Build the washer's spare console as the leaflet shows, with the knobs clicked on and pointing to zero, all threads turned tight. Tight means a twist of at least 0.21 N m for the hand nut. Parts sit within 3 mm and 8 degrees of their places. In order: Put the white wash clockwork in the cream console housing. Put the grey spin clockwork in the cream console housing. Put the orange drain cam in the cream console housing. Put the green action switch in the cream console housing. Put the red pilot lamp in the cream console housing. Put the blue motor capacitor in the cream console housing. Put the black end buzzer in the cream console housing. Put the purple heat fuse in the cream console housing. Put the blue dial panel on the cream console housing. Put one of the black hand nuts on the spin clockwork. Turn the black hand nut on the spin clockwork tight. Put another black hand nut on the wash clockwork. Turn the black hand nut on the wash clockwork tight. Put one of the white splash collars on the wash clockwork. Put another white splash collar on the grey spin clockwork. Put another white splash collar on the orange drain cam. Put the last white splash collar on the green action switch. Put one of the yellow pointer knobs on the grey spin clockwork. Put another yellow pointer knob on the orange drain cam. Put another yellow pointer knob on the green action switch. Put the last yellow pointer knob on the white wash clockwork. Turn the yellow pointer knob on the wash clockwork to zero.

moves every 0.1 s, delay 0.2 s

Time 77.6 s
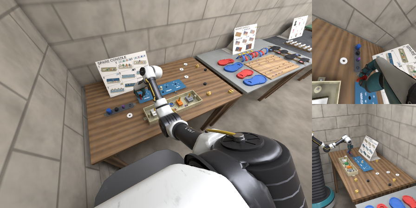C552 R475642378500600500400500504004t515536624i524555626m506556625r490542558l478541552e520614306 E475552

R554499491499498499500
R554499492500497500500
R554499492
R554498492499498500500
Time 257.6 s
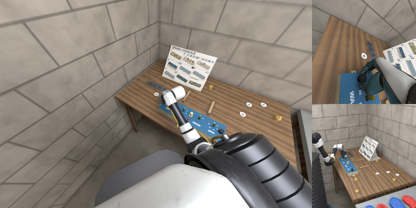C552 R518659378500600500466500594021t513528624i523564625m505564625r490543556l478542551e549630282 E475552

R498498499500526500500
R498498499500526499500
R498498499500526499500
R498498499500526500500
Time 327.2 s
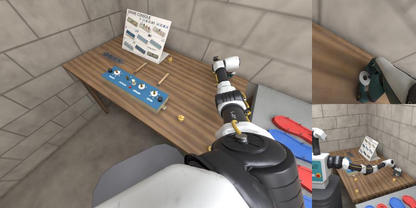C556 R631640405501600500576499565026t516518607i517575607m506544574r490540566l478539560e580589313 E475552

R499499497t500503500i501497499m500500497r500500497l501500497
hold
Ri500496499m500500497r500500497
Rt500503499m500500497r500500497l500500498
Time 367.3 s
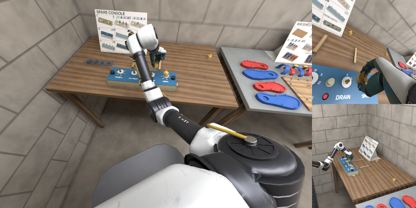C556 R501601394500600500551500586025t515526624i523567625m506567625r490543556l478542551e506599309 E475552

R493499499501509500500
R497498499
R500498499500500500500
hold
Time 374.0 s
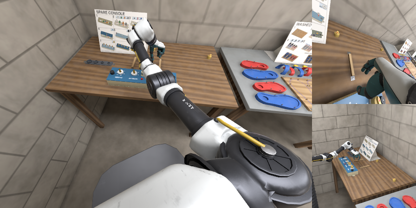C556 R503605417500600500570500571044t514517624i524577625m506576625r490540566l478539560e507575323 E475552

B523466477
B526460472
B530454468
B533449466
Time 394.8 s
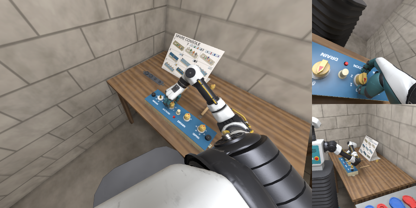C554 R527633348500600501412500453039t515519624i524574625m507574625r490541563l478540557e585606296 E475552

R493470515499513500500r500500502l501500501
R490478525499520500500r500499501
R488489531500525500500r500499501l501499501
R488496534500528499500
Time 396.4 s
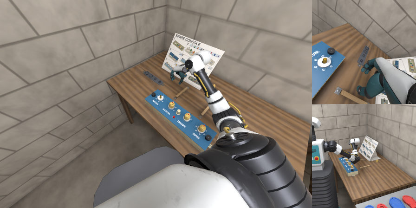C554 R539621389500600499435501576043t514518624i524576625m507576625r490540566l479539560e580604304 E475552

R551499511500523499500
R551498511501523499500
R550498511501522500500
R543498509500520500500
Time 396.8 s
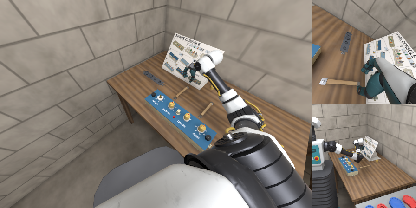C554 R561621395500600499466501594043t514517624i524576625m507576625r490540566l479539560e592595300 E475552

R535498507500516499500
R523498505500511499500
R510498502
hold
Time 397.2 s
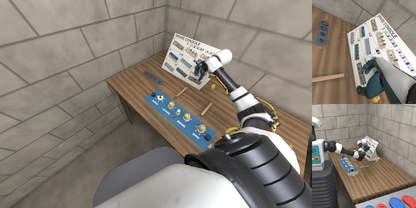C554 R578621400500600499492501600043t514517624i524576625m507576625r490540566l479539560e598589298 E475552

R499498498
hold
hold
B501500499
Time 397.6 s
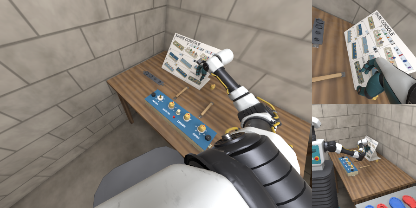C554 R579621400500600499494501600043t514517624i524576625m507576625r490540566l479539560e598588298 E475552

B505503489
B512509471
B520514456
B523516450
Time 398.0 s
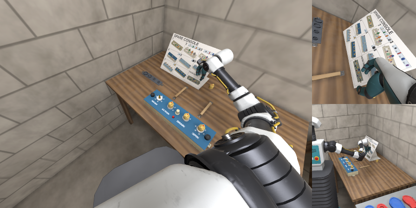C554 R579621400500600499494501600043t514517624i524576625m507576625r490540566l479539560e597588299 E475552

B522514453
B516510466
B507505484
hold
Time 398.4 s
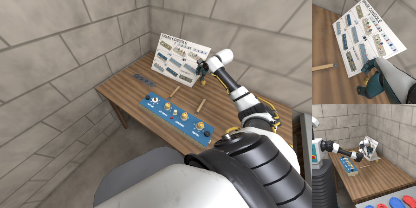C554 R580621400501600499494501600043t514517624i524576625m507576625r490540566l479539560e600588299 E475552

hold
hold
hold
hold
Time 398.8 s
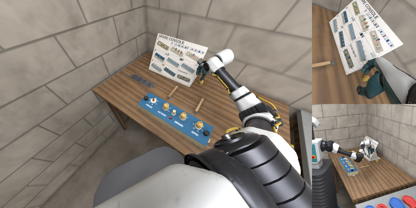C554 R579621400500600499494501600043t514517624i524576625m507576625r490540566l479539560e598587298 E475552

hold
hold
hold
hold
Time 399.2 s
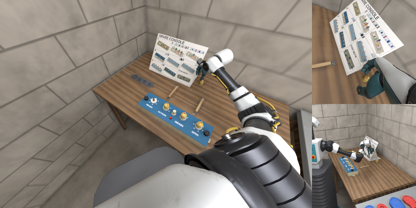C554 R579621400500600499494501600043t514517624i524576625m507576625r490540566l479539560e598588298 E475552

hold
R507498507500508500500
R516498515500517500500
R522498520501524500500
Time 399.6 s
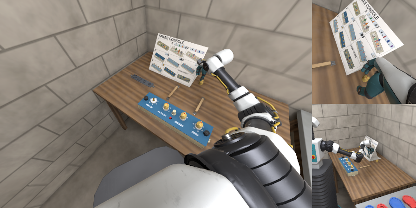C554 R579621400500600499495501600043t515517624i524576625m507576625r490540566l479539560e598588298 E475552

R524498523501527500500
R525499523501527499500
R523502522500526499500
R520509518500523499500
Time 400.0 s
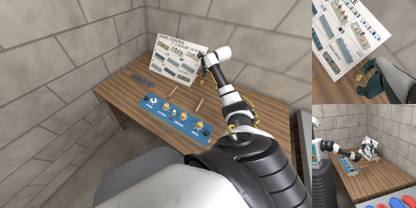C554 R589621409499600500529501596043t515517624i524576625m507576625r490540566l479539560e586594306 E475552

R515516513501518499500
R509522507501511499500
R505524502
R501516499500502499500
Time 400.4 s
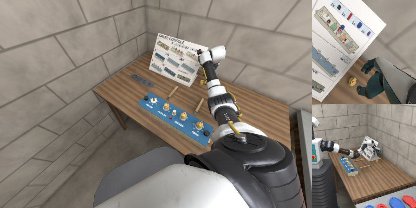C554 R597626417499600500555501583043t515517624i524576625m507576625r490540566l479539560e572593316 E475552

hold
hold
hold
hold
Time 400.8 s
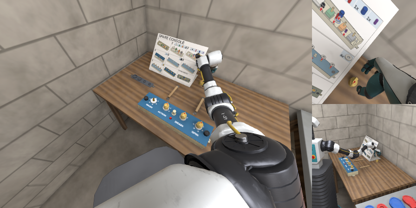C554 R597632417500600500558500582043t515517624i524576625m507576625r490540566l479539560e569594318 E475552

hold
hold
R501498498
hold
R500497498
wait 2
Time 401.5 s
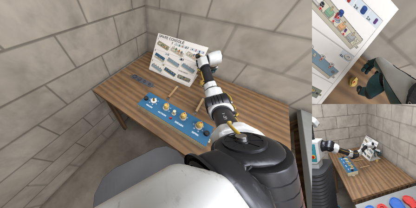C554 R598632417500600500558500582043t515517624i524576625m507576625r490540566l479539560e569594318 E475552

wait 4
R499510499
R499523499
R498530499
R499530499t500505500i500495500m500495500
R499525498
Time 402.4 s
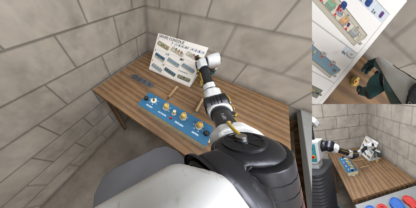C554 R598637417500600500558500582043t515517624i524576625m507576625r490540566l479539560e568595318 E475552

R500519498i500495500m500495500
R500509498t500504500i500495500m500495500
R499502498i500495500m500496500
Rt500504500i500495500m500495500
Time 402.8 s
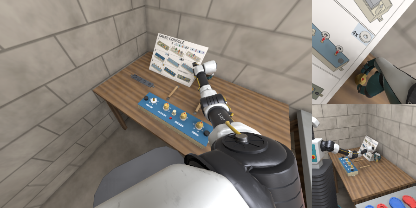C554 R598649417500600500558500582034t515522624i524571625m507571625r490540566l479539560e564596318 E475552

Rt500499500i500495500m499500500
Rt501510498i499496499m500496499r500500499l500500499
Rt502521494i499492497m500492496r500500497l500500498
Rt503526493i499491497m500490496l501500497
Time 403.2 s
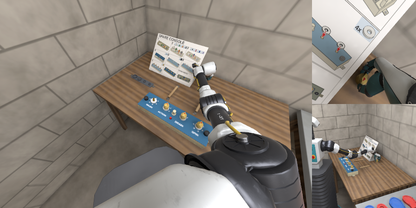C554 R598650418500600500558500582029t515523625i524567626m506568625r490540566l479539560e564596319 E475552

Rt502519495i499491497m499492497r500500497
Rt502519495i498490497m499490497r500500497l501501497
R499491498t502520494i498489497r500500497
R499481498r500500497l500500498
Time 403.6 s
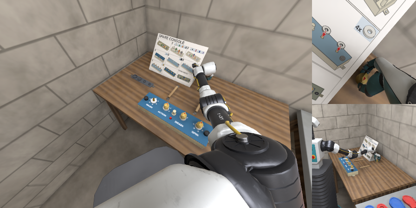C554 R598650418500600500558500582026t515526624i524567625m506567625r490540563l479539557e564596319 E475552

R500469498t502521494m500490496r500500497l500500498
R500459497t502522493i499488497l500500498
R500452497m500489496r500501498l500501498
R499448498t502524492i498487496
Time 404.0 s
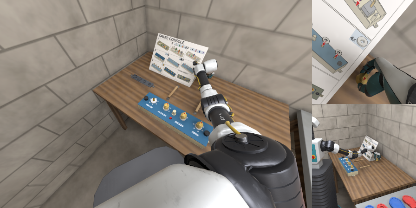C554 R597644417500600500558500582025t515526624i524567625m506567625r490540560l479539554e566596318 E475552

R499450498t503526491i497486496m500487495r500501499l500501499
R499457498r499501499l500501499
R499472498t503526491
R499486498r500501499l500501499
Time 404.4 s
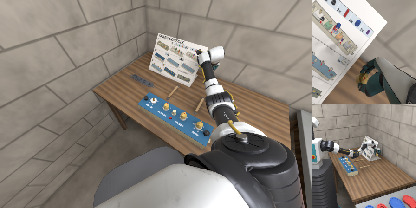C554 R597626417500600500558500582025t515526624i524566625m506567625r490541558l479540552e570592318 E475552

hold
hold
Ri498485495r499502499
hold
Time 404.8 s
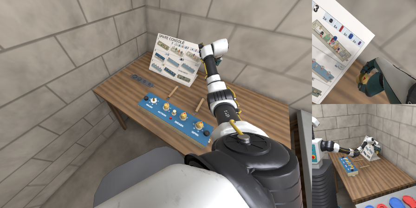C554 R597617417500600500558500582025t515526624i523567625m506567625r490542556l478542551e571590320 E475552

B496505502
B490513506
B483522510
B476530514
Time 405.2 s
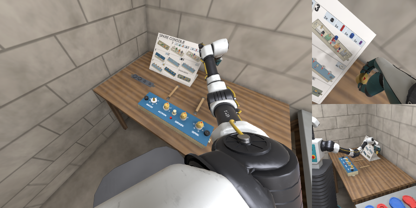C554 R597618416500600499558501582025t515526624i524566625m506567625r490543556l478542551e570590319 E475552

B470537517
B467541520
B464544521
B463545521
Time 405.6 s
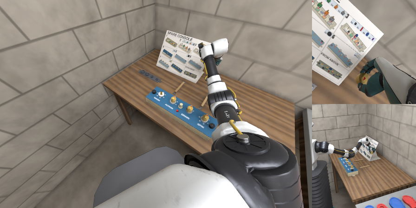C554 R597617416500600500558500582025t515526624i524566625m506567625r489543556l478542551e573591320 E475552

B463545521
R500498499501500500500 B466543521
B469539519
B474532515
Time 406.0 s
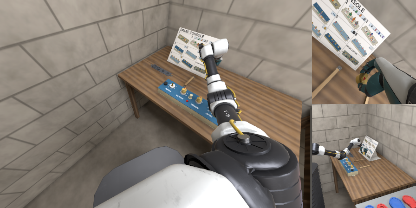C554 R598617417500600500558500582025t515526624i524566625m506567625r489543556l478542551e573590322 E475552

B480525511
B487517508
B494508504
hold
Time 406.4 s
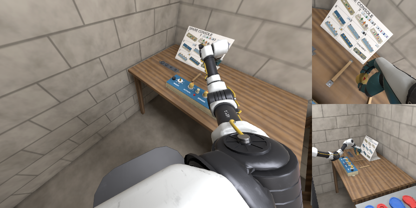C554 R598617418500600501558499582025t515526624i524566625m506567625r489543556l478542551e572590322 E475552

hold
hold
hold
hold
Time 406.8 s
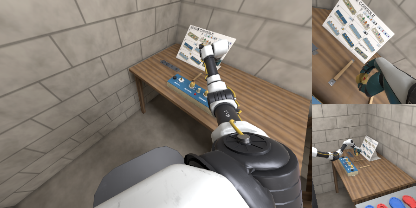C554 R598618417500600500558500582025t515526624i524566625m506567625r489543556l478542551e571590319 E475552

hold
hold
hold
hold
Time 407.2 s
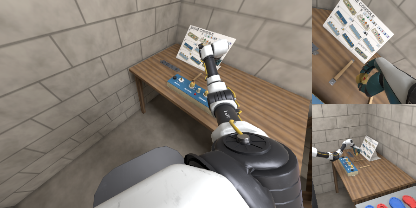C554 R597617417500600501558500582025t515526624i524566625m506567625r489543556l478542551e571590319 E475552

hold
R491497497500492500500
R483498496500483500500
R478498495500476500500
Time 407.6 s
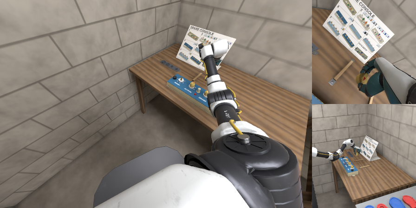C554 R597617417500600500557500582025t515526624i524566625m506567625r489543556l478542551e571590319 E475552

R476498495500474500500
R473497495500472500500
R472498495500471500500
R473498495500471501500
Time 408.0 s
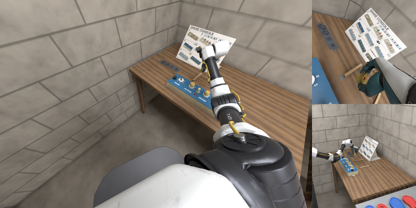C554 R588617416500600500525500597025t515526624i524566625m506567625r489543556l478542551e575593316 E475552

R473498496500471501500
R473497496500472500500
R473497495500472500500
R472498495500471501500
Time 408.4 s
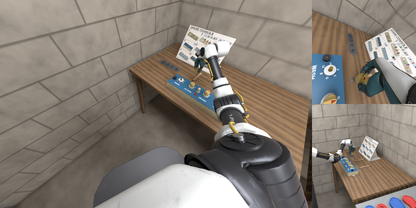C554 R577617415500600500484500599025t515526624i524566625m506567625r489543556l478542551e578592314 E475552

R473498495500471501500
R472497496500471500500
R473498495500472500500
R475498495500474500500
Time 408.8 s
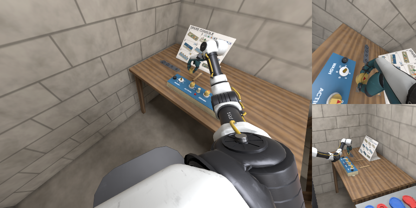C554 R565617413500600500445500584025t515526624i524566625m506567625r489543556l478542551e575591317 E475552

R477498495500476500500
R481497496500480500500
R485497497500484500500
R491498497500491500500
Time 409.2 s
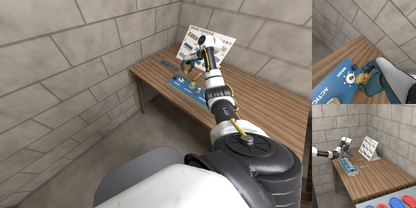C554 R555617412500600500419500558025t515526624i524566625m506567625r489543556l478542551e568587322 E475552

hold
hold
hold
hold
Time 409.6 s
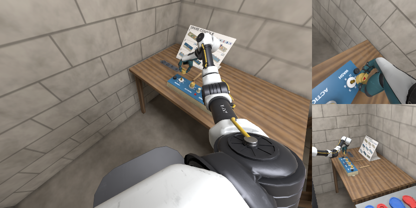C554 R552617411500600500413500549025t515526624i524566625m506567625r489543556l478542551e564585325 E475552

hold
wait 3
R498504498500493500500
R497512498500488500500
R496520498500489500500
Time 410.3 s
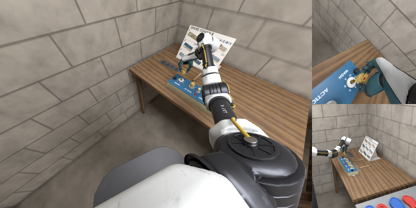C554 R552617412500600500412500548025t515526624i524566625m506567625r489543556l478542551e564585325 E475552

R498523497501494500500
R499518497
R500511497
R500506498
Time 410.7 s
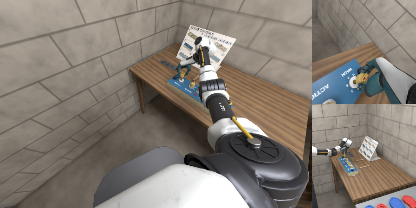C554 R552626411500600500407500536025t515526624i524566625m506567625r489543556l478542551e560582328 E475552

R499506498
R499508498
R499508498
R500505497
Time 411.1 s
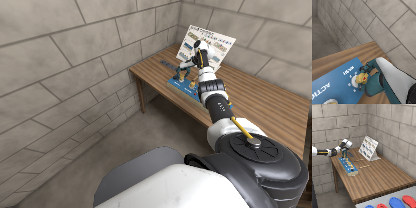C554 R551631412500600500407500536025t515526624i524566625m506567625r489543556l478542551e559583328 E475552

hold
hold
R499497498
hold
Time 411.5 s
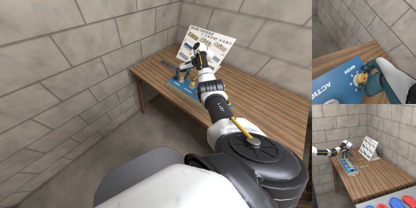C554 R552633411500600500407500537025t515526624i524566625m506567625r489543556l478542551e559583327 E475552

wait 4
R499497497
hold
hold
hold
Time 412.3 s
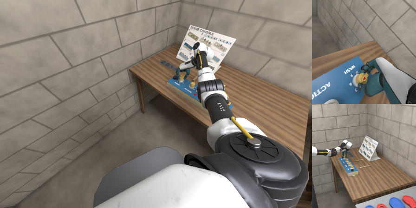C554 R552633412500600500407500537025t515526624i524566625m506567625r489543556l478542551e559583328 E475552

Rt502514497i499492498m500493498
Rt500499500i500499500m500499500
Rt500498500i500502500m500502500
Rt500497500i500504500m500504500
Rt500493500i500509500m500509500r500499502l500499501
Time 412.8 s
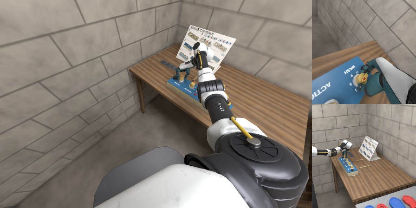C554 R552633412500600500407500537027t515525624i524567625m506567625r489543556l478542551e559583327 E475552

R499498497i500508500m500508500r501496504l501497503
Rt500496500i500505500m500504500r500499505l500499504
Ri500501500r500499503l500499503
R500498498500505500500r500501504l500501504
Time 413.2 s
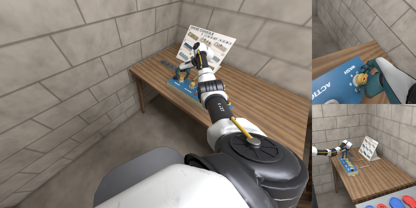C554 R551633411500600500407500537041t514518624i524575626m506575625r490542558l478540552e559583327 E475552

R500498498500515500500l501499504
R500499497500522500500r500501503l501499504
R500499497500525500500r500500502
R499498498500532500500
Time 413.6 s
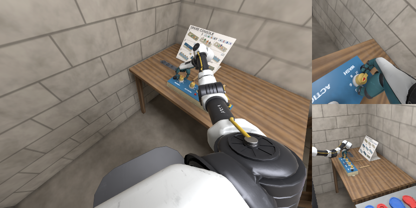C554 R552633412500600500409500541043t514517624i524576626m506576625r490541562l478540556e561587325 E475552

R499498498500540500500r500499501
R498498498500543500500r500499501
R498498499500544500500
R498498499501545500500
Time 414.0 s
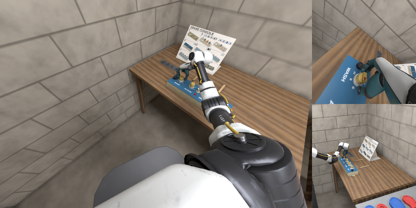C554 R552633411501600500440501580043t514517624i524576626m506576625r490541565l479539559e567599315 E475552

R499499499501545500500
R499499499500544500500
R499499499500543500500t501505500i500495500m500495500
R499498498500529499500
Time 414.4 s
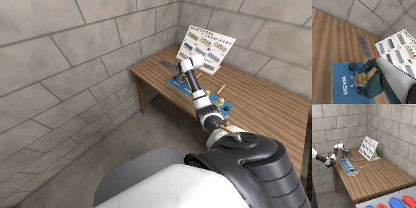C554 R552633411500600500499500600043t514517624i524576626m506576625r490540566l479539559e561608310 E475552

Rt500505500i500494500m500495500
Rt500504500i500494500m500495500
Rt500504500i500494500m500495500
Rt500504500i500494500m500495500
